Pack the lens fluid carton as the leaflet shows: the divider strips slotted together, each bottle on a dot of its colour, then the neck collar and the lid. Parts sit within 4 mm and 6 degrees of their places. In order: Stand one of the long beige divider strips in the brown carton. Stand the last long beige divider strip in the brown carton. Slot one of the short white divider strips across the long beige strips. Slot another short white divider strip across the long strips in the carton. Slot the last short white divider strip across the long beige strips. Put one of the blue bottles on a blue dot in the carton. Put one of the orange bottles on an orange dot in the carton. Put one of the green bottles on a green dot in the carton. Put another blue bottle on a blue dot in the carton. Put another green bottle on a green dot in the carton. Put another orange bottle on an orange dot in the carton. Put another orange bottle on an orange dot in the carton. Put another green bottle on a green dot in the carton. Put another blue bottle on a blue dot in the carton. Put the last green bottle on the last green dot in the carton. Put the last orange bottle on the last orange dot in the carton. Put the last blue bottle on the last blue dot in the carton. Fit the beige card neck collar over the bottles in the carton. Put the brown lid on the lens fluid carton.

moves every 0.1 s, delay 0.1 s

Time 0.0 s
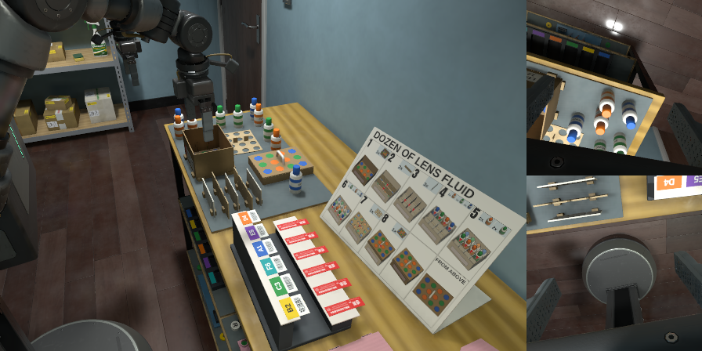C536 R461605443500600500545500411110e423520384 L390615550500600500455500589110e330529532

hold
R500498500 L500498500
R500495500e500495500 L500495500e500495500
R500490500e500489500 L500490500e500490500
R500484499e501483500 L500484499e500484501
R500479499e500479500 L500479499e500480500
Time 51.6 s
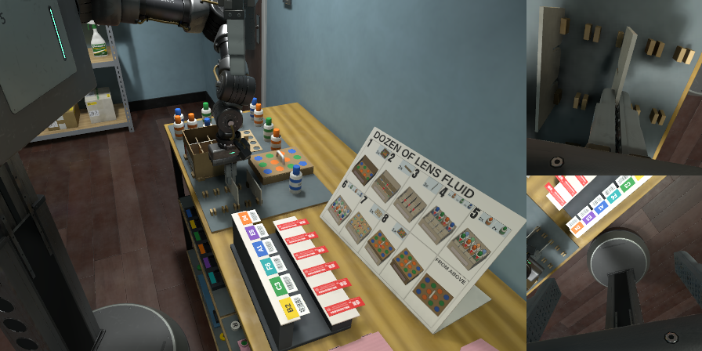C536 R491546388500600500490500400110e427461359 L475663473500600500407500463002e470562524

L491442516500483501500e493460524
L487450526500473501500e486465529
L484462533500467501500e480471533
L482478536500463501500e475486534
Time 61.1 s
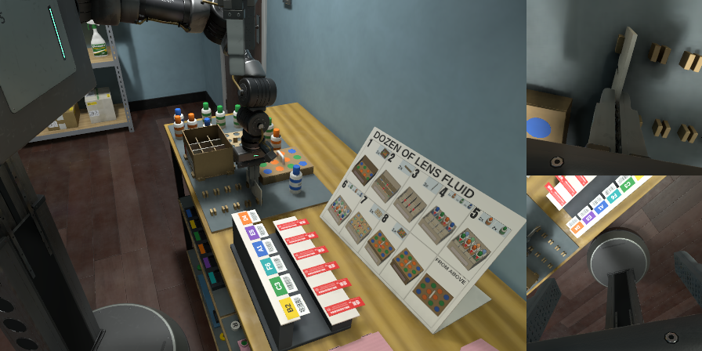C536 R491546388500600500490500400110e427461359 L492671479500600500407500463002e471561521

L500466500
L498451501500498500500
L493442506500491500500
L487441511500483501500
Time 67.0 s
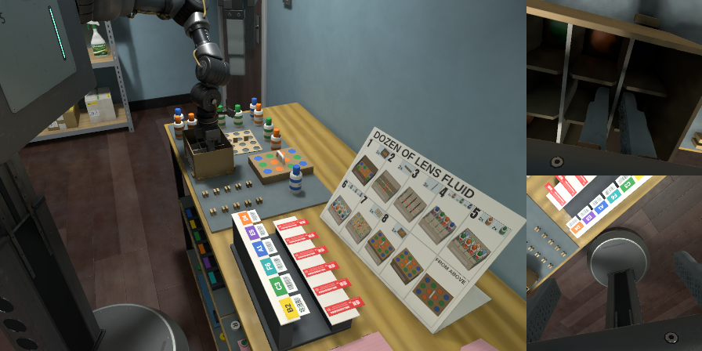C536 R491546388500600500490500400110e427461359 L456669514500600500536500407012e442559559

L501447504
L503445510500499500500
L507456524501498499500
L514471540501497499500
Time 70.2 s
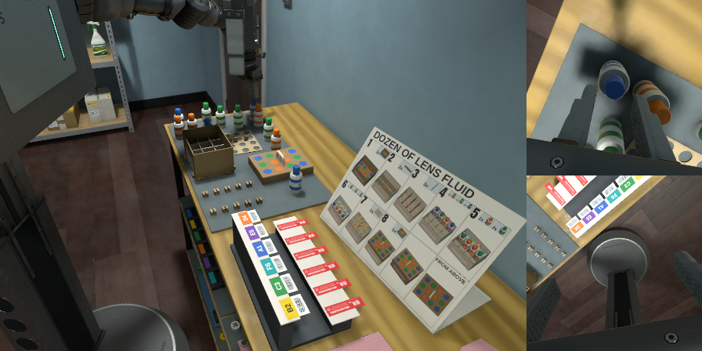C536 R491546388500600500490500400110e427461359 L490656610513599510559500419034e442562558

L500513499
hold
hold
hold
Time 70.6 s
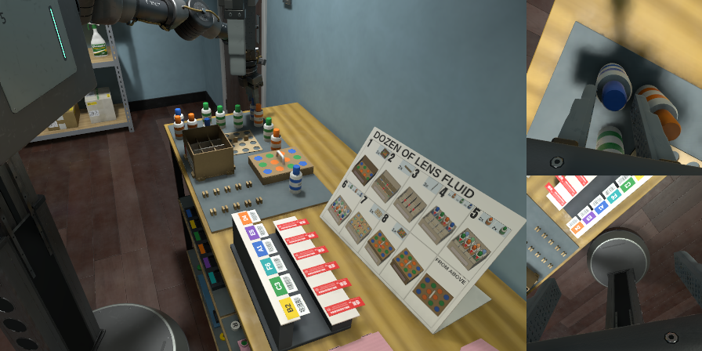C536 R491546388500600500490500400110e427461359 L490662610512599509559500419034e444568554

L500500500500500500466
hold
hold
hold
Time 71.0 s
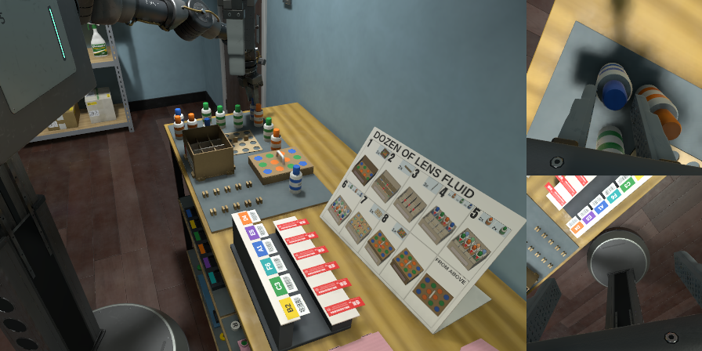C536 R491546388500600500490500400110e427461359 L490662610513599509559500419032e444569554

hold
hold
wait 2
L500492500
L500482500
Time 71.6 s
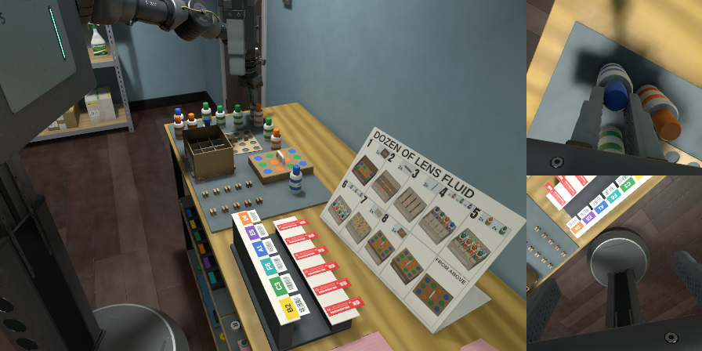C536 R491546388500600500490500400110e427461359 L490662610513599509559500419021e444569554

L499464499
L498449494499501500500
L495439480499505500500
L492439464499511500500
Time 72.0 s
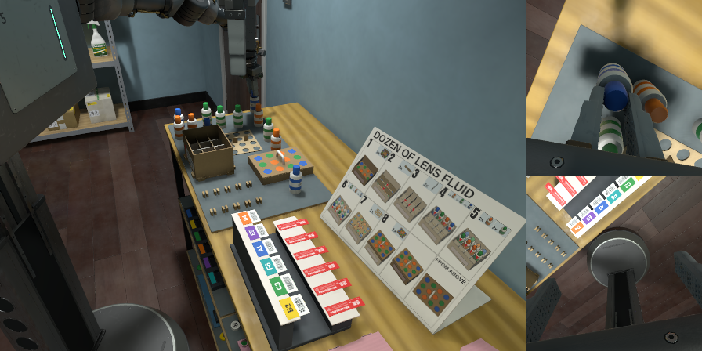C536 R491546388500600500490500400110e427461359 L490650610513599510559501419021e440555561

L488450448499516500500
L486464438499519500500
L486480432499521501500
L486491430500522501500
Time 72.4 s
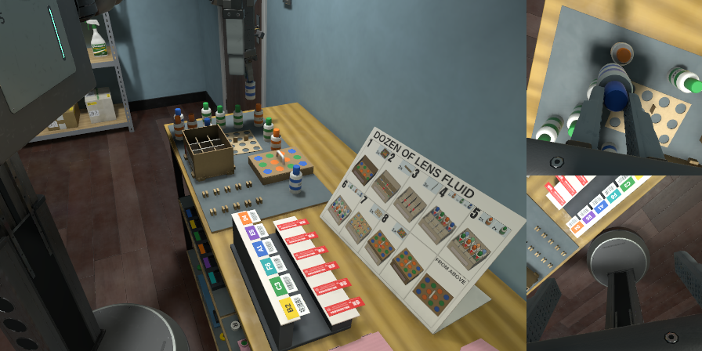C536 R490546388500600500490500400110e427461359 L486630592515599507543500410021e420540573

L486499431499521501500
L485500431499521500500
L484500431499521500500
L483500430499522500500
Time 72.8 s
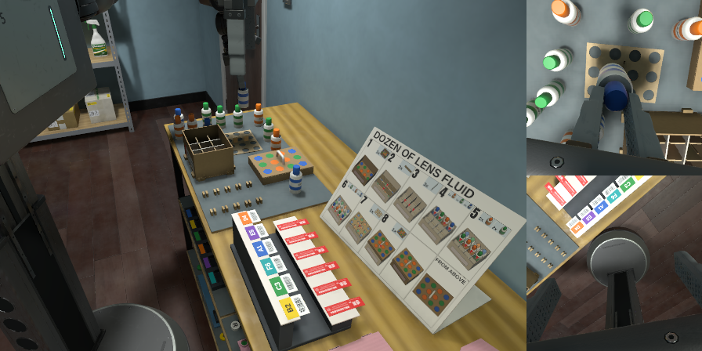C536 R491546388500600500490500400110e427461359 L480628565516599503515501401021e412541575

L484500429499522501500
L485501431499521501500
L485501431499521501500
Re499500500 L485502432499520501500e533496488
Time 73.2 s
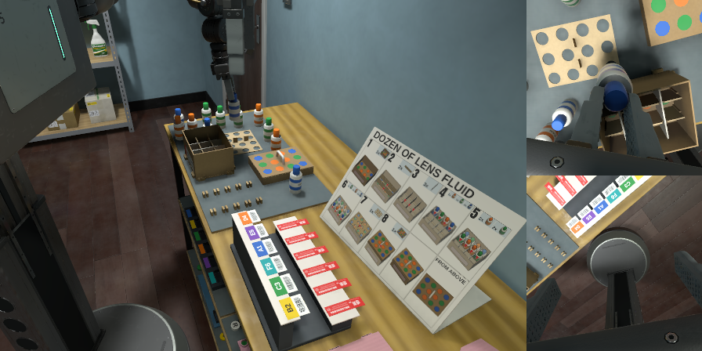C536 R491546388500600500490500400110e427461359 L473627539516599499486501401021e416541574

L487506442499517501500
L489511456499513501500
L492515473499508501500
L496514488500504500500
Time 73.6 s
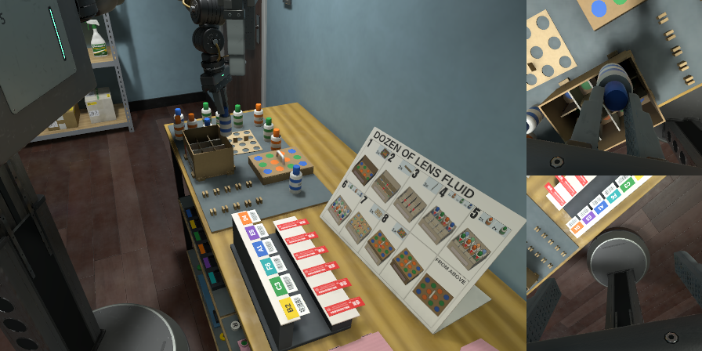C536 R491546388500600500490500400110e427461359 L468630516515599495463500407021e429540569

hold
L500503500
hold
hold
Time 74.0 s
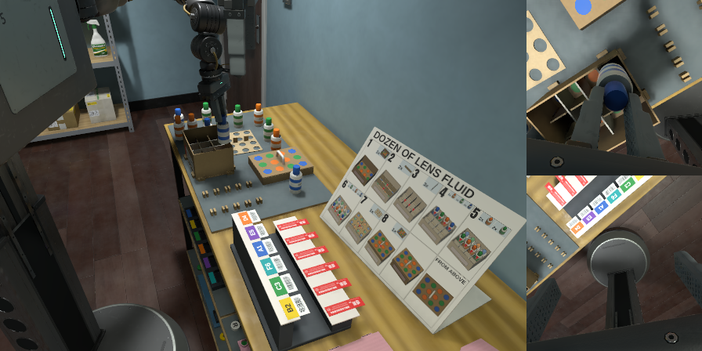C536 R491546388500600500490500400110e427461359 L467634513514599494460500408021e431542568

hold
hold
L500502499
L500507499
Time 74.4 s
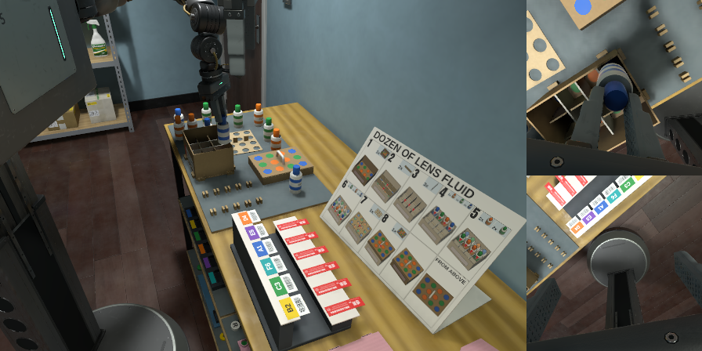C536 R491546388500600500490500400110e427461359 L467634513514599494460500408021e431542568

L499517499
L500526499
L500532500
L500533500
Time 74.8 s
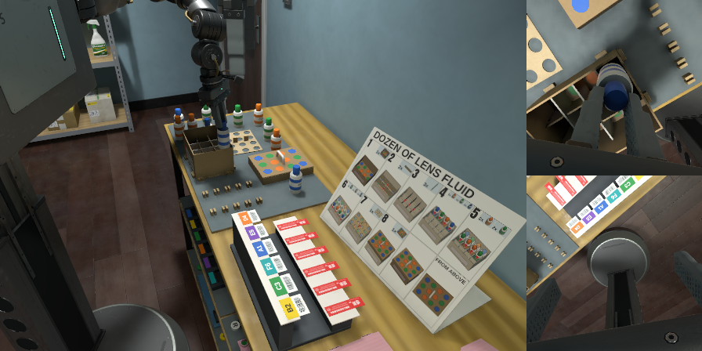C536 R491546388500600500490500400110e427461359 L466640513514599494460500408021e433545567

L499534500
L499533500e506514495
L500530500e506513495
L500524500e505510496
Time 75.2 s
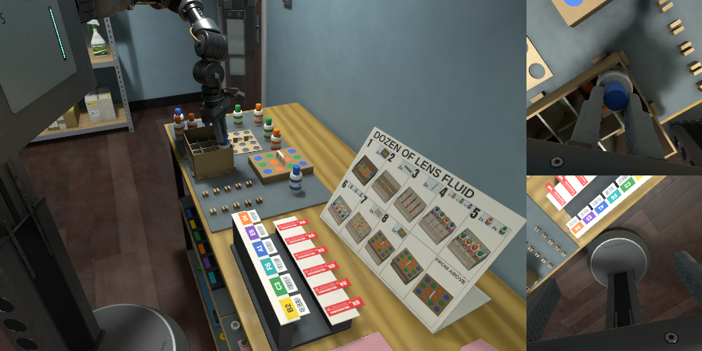C536 R491546388500600500490500400110e427461359 L467653513514599494460500408021e435551565

L499515500
L500507500500500500514
L500502499500500500505
hold
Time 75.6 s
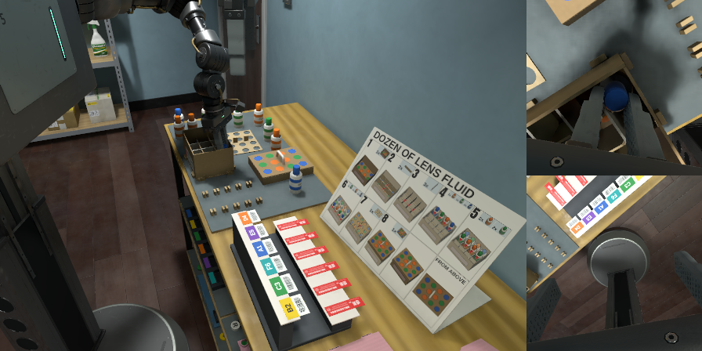C536 R491546388500600500490500400110e427462359 L467660513514599494460500408022e437554563

hold
hold
L500500500
hold
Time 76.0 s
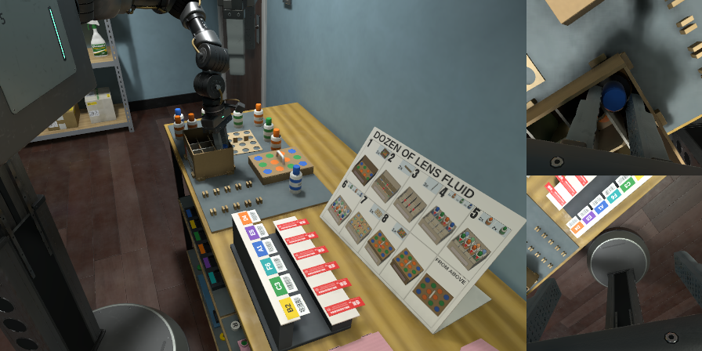C536 R491546388500600500490500400110e427461359 L467661513514599494460500408026e437554563

hold
L500492500
L500482500
L501469501
L502463506500498500500
L507471521500494500500
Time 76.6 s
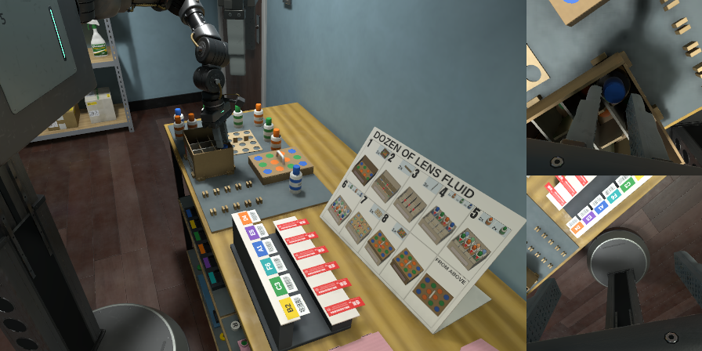C536 R491546388500600500490500400110e427462359 L467654513514599494460500408026e435551565

L511484537500490500518
L517495552500486500500
L520499562500484500500
L522500567500483500500
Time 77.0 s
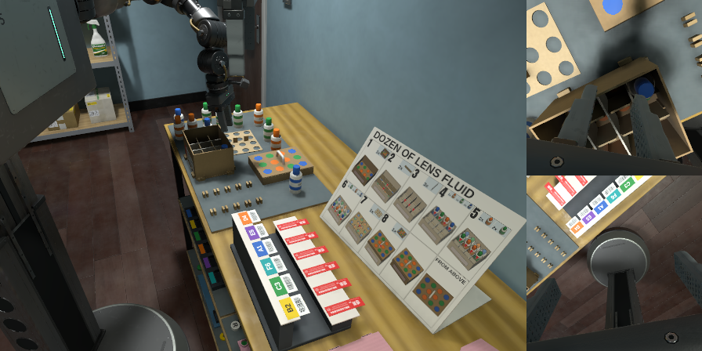C536 R491546388500600500490500400110e427462359 L471646526515599496471500404041e427547570

L521500567500482500500e488495505
L522499566500482500500
L522499567501482500500
L522500567501482500500
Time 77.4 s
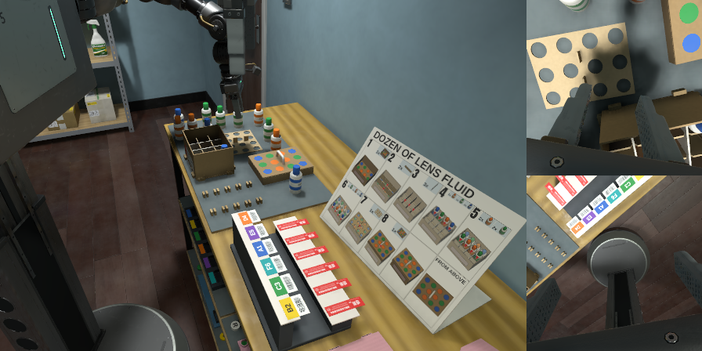C536 R491546388500600500490500400110e427461359 L480646552515599499495499400044e421545572

L522500567501482500500
L522500567501482499500
L521501564501483499500
L518506554501485499500
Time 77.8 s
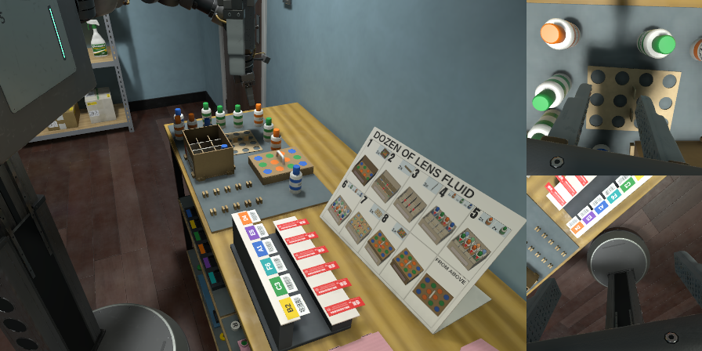C536 R491546388500600500490500400110e427461359 L489646578515599503520500402044e426546570

L514511542501488500500
L508514524501493500500
L504513511
L501509502
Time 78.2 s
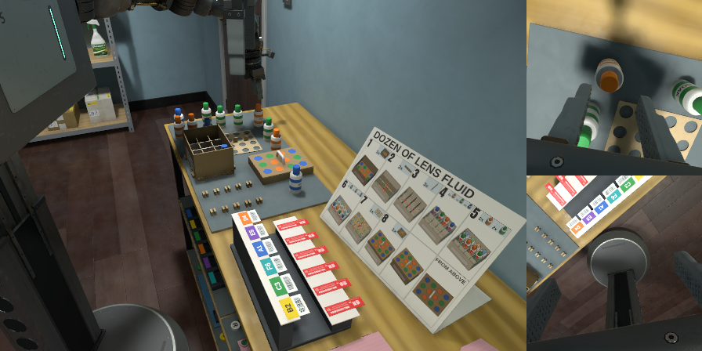C536 R491546388500600500490500400110e427461359 L495650596515599505536499407044e437552563

L500503500
hold
hold
hold
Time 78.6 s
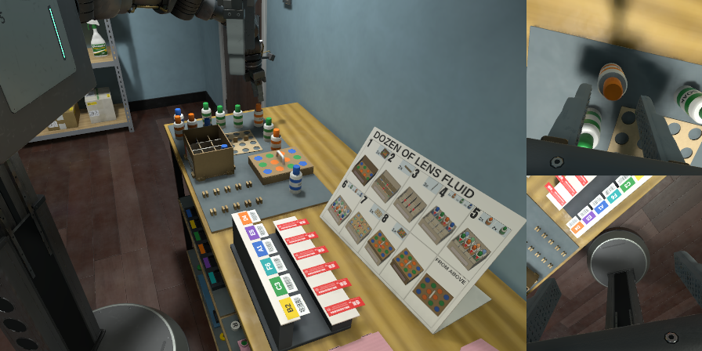C536 R491546388500600500490500400110e427461359 L496652597515599506536500407044e438554562

hold
L500505500500500500490
L499510500
L499518500
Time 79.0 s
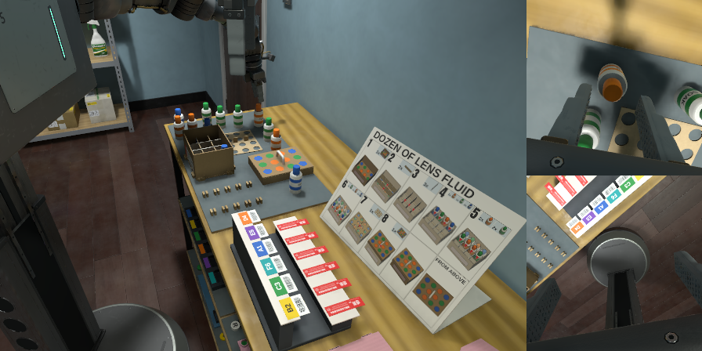C536 R491546388500600500490500400110e427461359 L496653597515599506536500407044e439554562

L500523500
L500520500
L501513500
hold
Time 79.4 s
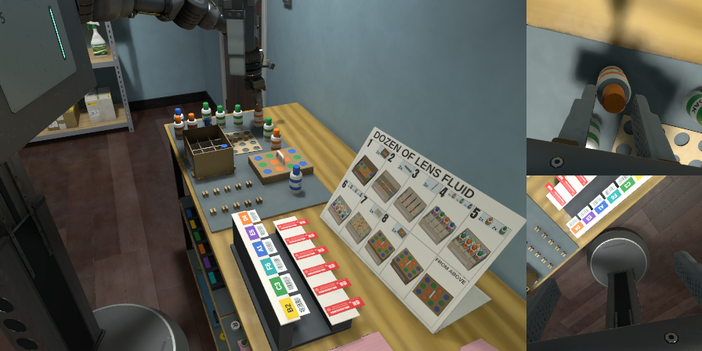C536 R491546388500600500490500400110e427461359 L496661597515599506536500407034e441560559

L500501499
hold
L499500500500500500466
L500500500
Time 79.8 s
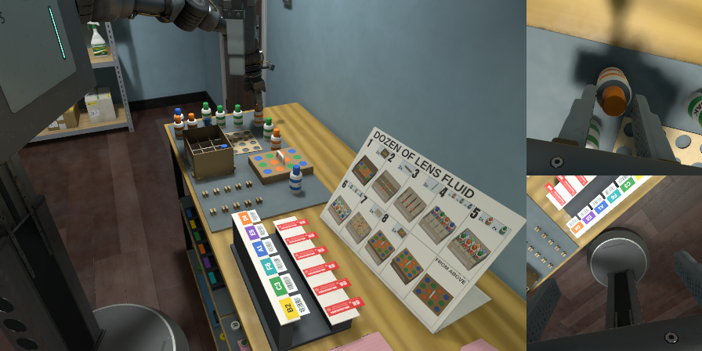C536 R491546388500600500490500400110e427461359 L496662597515599506536500407034e442562558

hold
hold
hold
hold
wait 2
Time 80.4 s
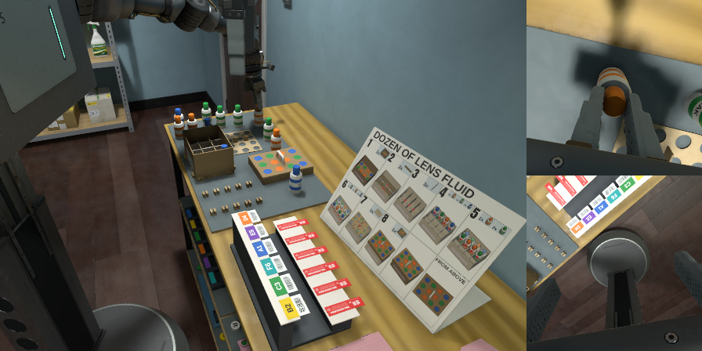C536 R491546388500600500490500400110e427461359 L496662597515599506536500407021e442562558

L500492499
L499482498
L496464490e481465521
L491450479e468457527
L484440462e455458530
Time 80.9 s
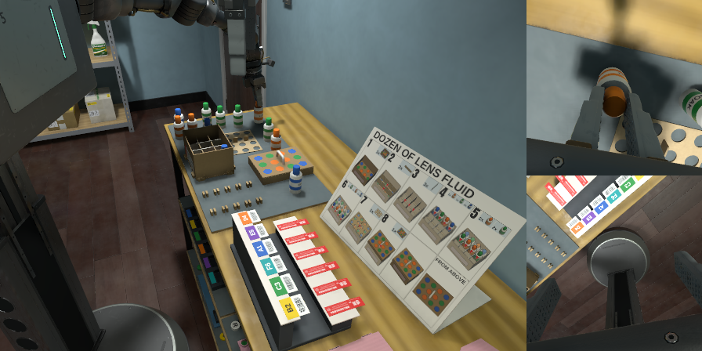C536 R491546388500600500490500400110e427461359 L496655596515599506536500407021e438555562

L479440450
L476450441
L475463437499500501500
L474479435
